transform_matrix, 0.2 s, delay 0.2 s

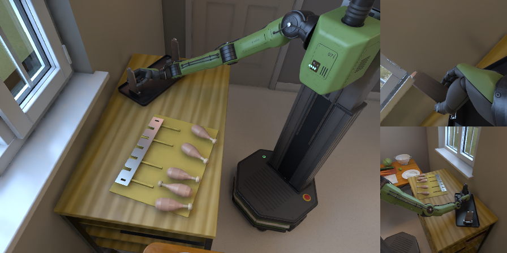R 591 -607 84, 95 31 -9, 31 -95 0, 47, tips 15 15 125, 23 77 125, 6 78 125, -11 43 55. Base. Camera 938 364 913, -38 -53 -76, -82 57 1
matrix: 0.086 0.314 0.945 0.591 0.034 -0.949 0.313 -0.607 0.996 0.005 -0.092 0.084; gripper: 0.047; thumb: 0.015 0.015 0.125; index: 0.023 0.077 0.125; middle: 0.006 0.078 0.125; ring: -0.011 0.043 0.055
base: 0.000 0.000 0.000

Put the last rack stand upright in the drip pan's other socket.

matrix: 0.079 0.314 0.946 0.591 0.037 -0.949 0.312 -0.607 0.996 0.010 -0.087 0.082; gripper: 0.045; thumb: 0.015 0.014 0.125; index: 0.024 0.078 0.125
